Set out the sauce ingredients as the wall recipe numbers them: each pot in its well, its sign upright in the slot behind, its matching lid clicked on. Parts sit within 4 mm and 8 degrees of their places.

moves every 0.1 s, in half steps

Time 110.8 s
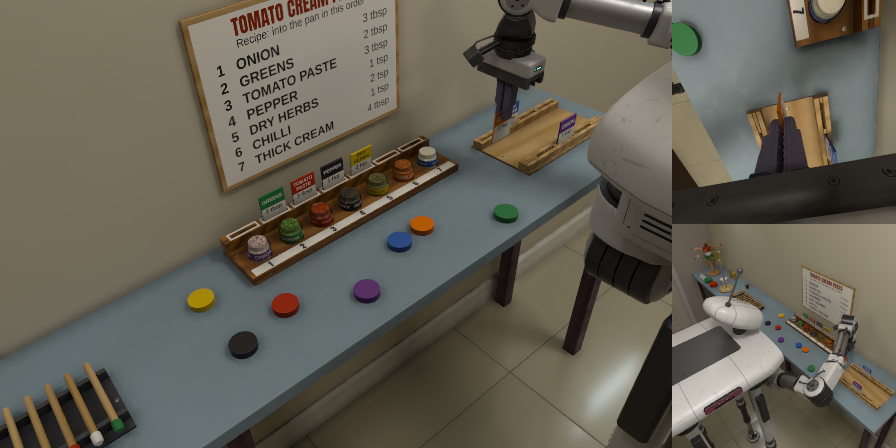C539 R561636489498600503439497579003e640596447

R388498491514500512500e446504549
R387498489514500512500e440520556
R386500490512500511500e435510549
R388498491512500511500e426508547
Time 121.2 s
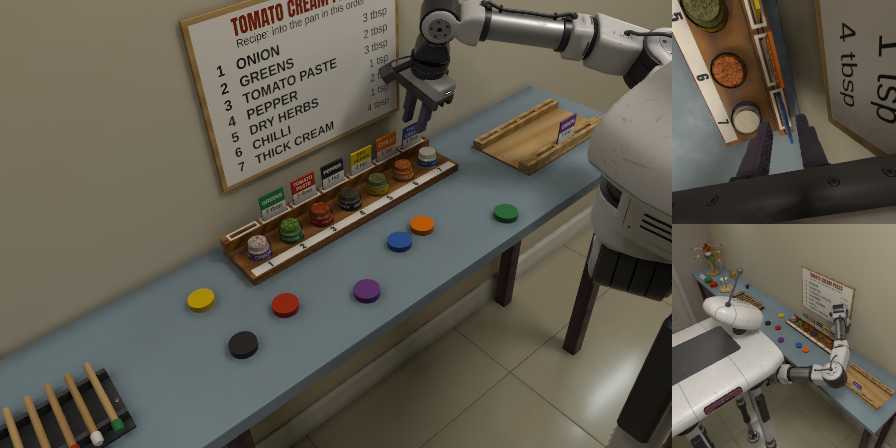C539 R520640496484597520441474577027e617603465

R568480504494500495500e542492476
R591492506491500492500e556504472
R607500506489500491500e562512469
R612502506487500491500e563510465
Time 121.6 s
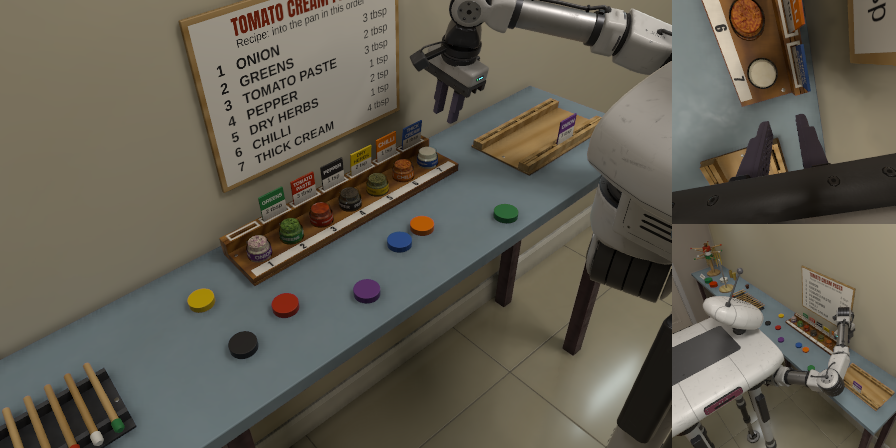C539 R538637497488598515440481578027e628603460

R612504506487498491500e559512464
R611504507486500488500e553510464
R611506507486500488500e547508464
R609504506486500488500e547492456
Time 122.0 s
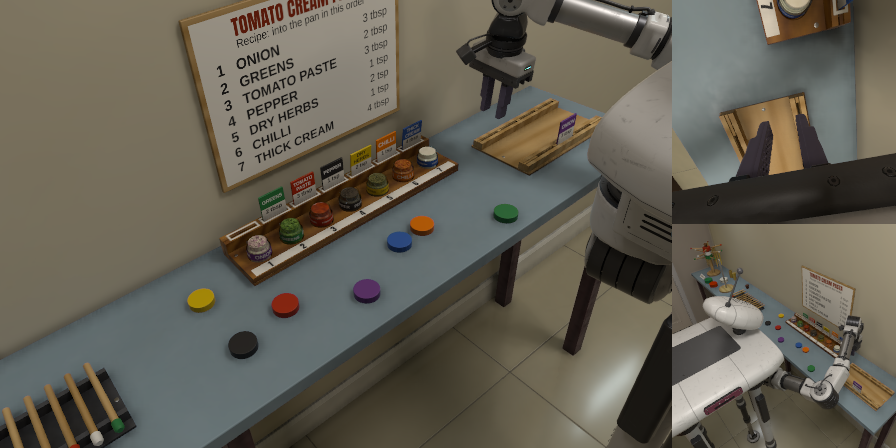C539 R558638498495600507439492579027e639606452

R612504506488500489500e543476448
R612504506488500489500e541484451
R608506507489500491500e536500459
R598510507492500493500e533504462
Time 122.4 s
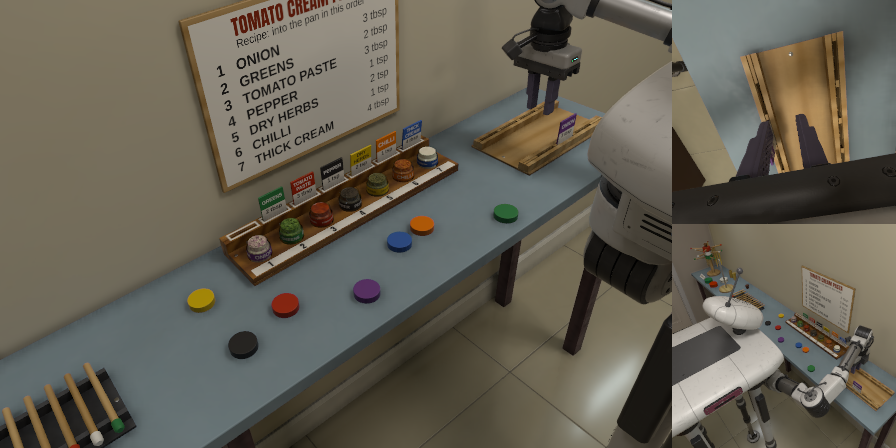C539 R584639500502600497439504579027e648603442

R578514505495500496500e525488463
R551516502e516482469
R524514503e507488483
R509508502
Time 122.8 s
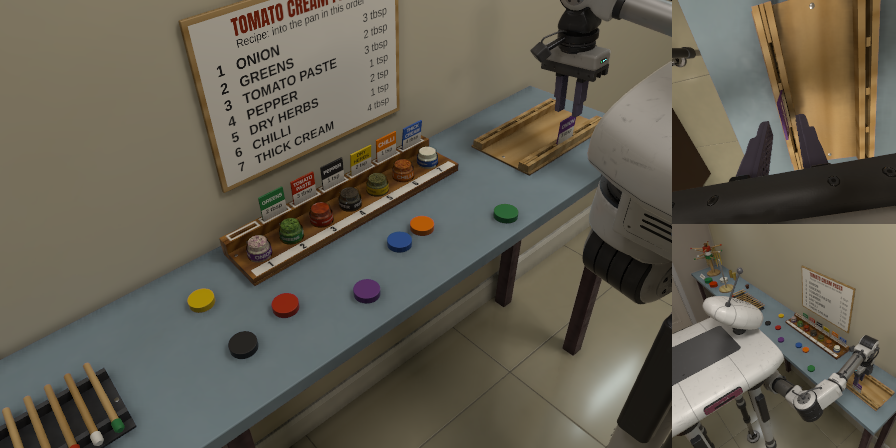C539 R596642501504600495439506579027e652602436

hold
hold
hold
R498520499
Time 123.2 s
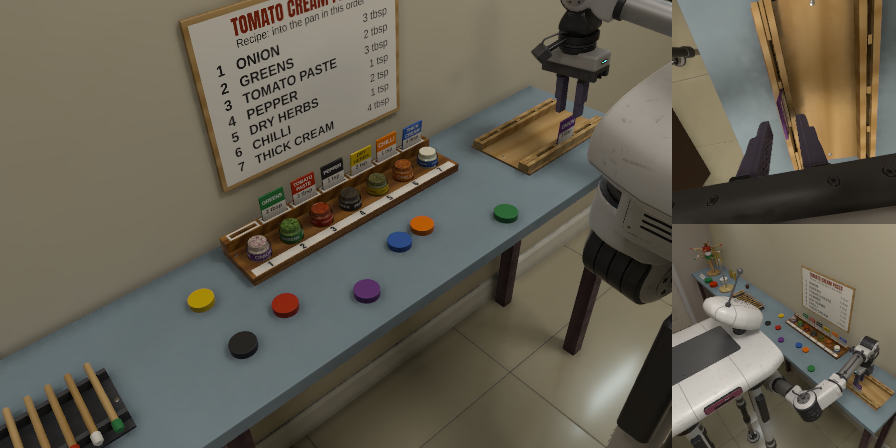C539 R597643501504600495439506579027e652602436

R500538497500502500473
R501536498
R500516500
R500504500
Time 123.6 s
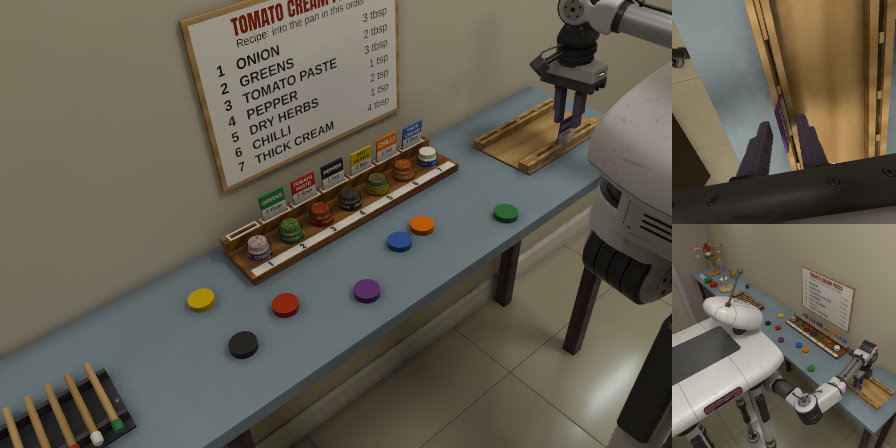C539 R597648501504600495440506579027e653605436

hold
hold
hold
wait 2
R499490502500500500508
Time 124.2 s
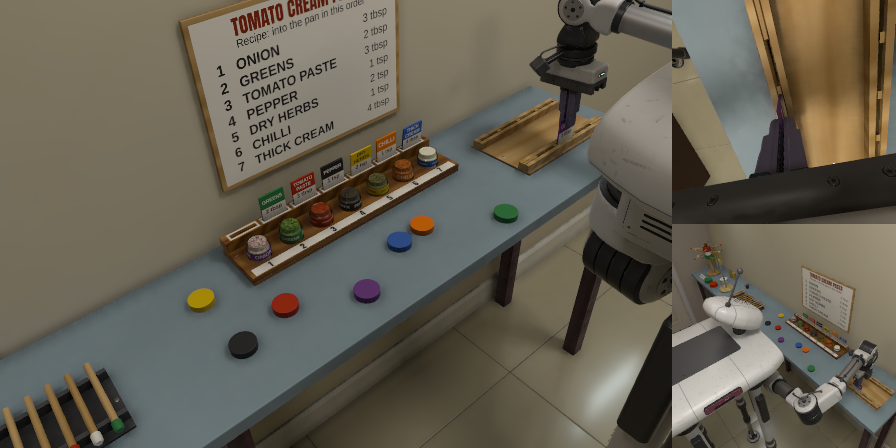C539 R597648501504600495440506579003e653605436

R499480502
R499470502
R496464499
R477466490e489476501
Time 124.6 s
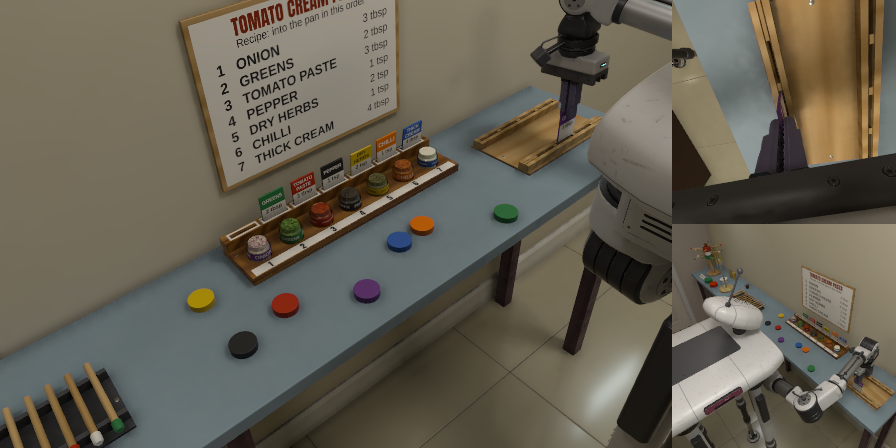C539 R596643501504600495440506579003e652602436

R453472477502500501500e486476504
R425480464503500503500e485478508
R408486453505500504500e480480514
R399492448505500504500e476482519
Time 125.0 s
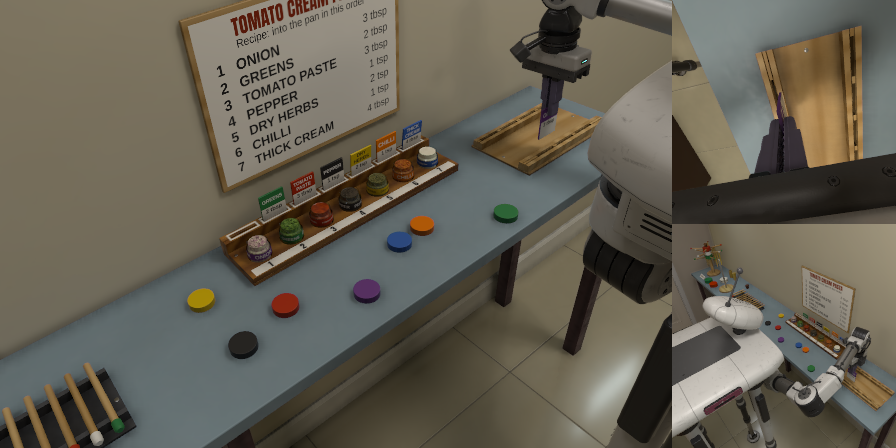C539 R582638494503600497440504580003e649597438

R396494448503500505500e472482523
R398496450503500505500e468498536
R398496450506500505500e465510546
R399496448506500505500
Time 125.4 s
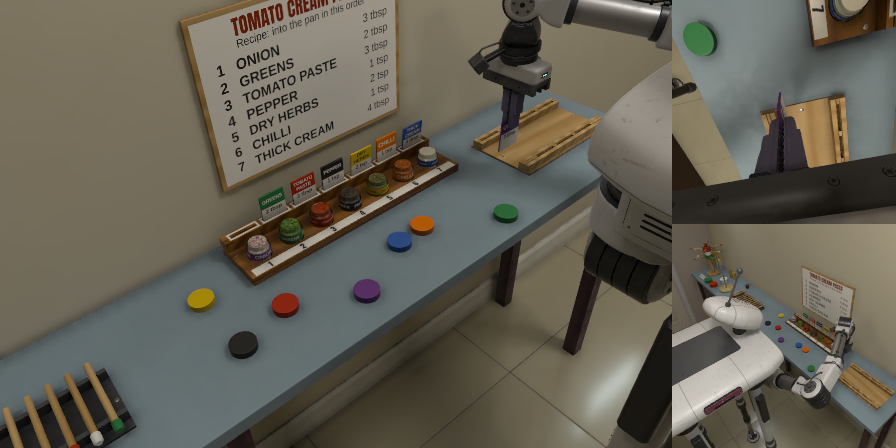C539 R561637483500600500440499580003e642596445

R399494448506500505500
R398494450506500505500e440492543
R398494450506498505500e434502551
R399496451505498507500
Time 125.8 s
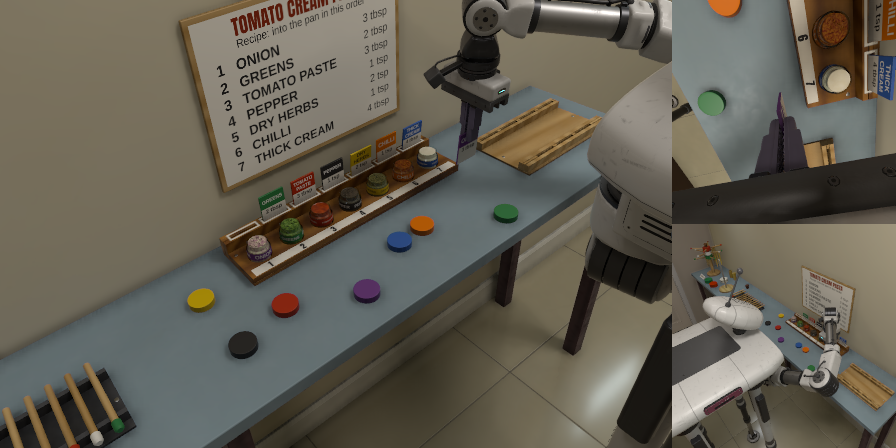C539 R539636472496600505439494579003e630595454

R399496451506500505500e421494545
R398496450506500505500e411500547
R398494450506500505500
R398494450506500505500e401494533
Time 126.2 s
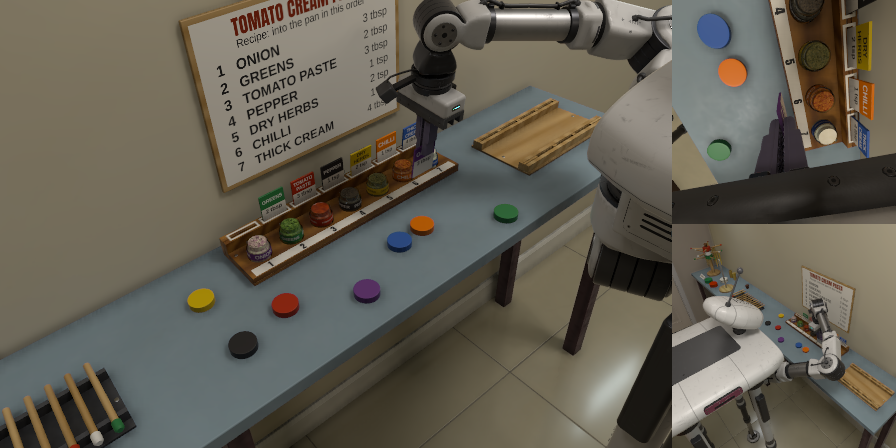C539 R518635462493599509440489579003e612593463

R398494450506500505500e396502531
R398496450505500507500
R398494450505500507500
R398494450506500505500e389500508
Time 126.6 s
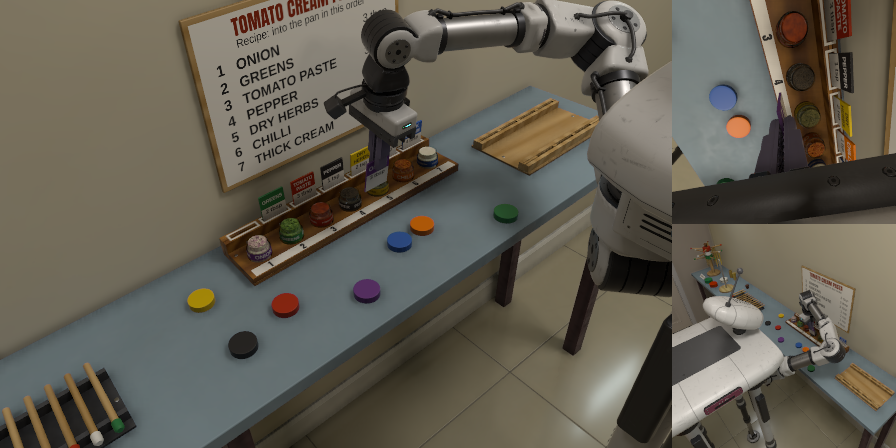C539 R497634451489599513440483578003e590591467

R398494450506500505500e385506503
R399496448506500505500e390496488
R399494448506500505500e390500483
R399494448506500505500e385514482
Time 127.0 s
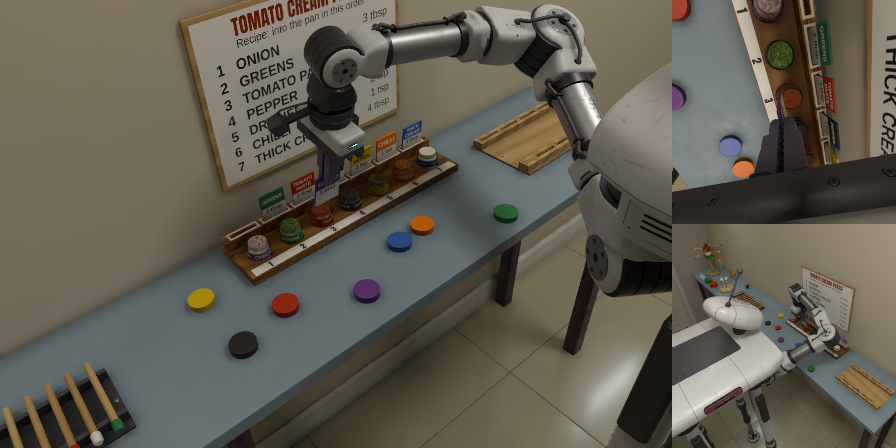C539 R476633440487598517441478578003e566591466

R398496453505500504500e391512473
R398500455505500504500e398502461
R400504465e409500458
R411512483e425506464
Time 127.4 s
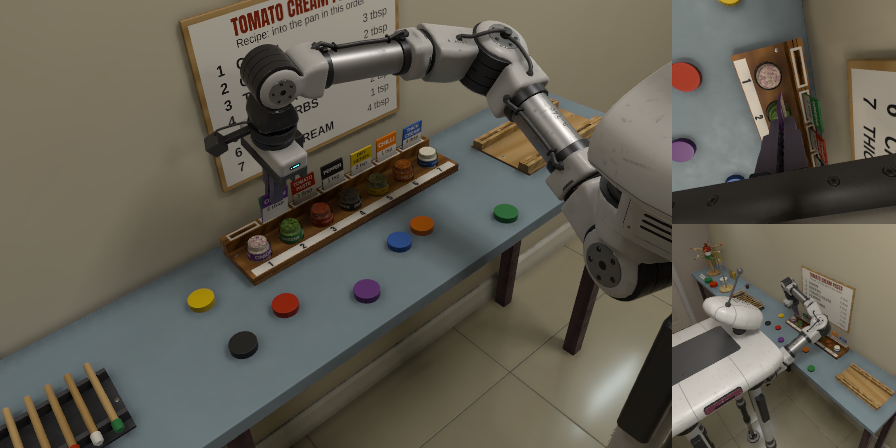C539 R454632431485597520442475577003e544593458

R426520502
R448524513
R469520518
R485510514502498501500
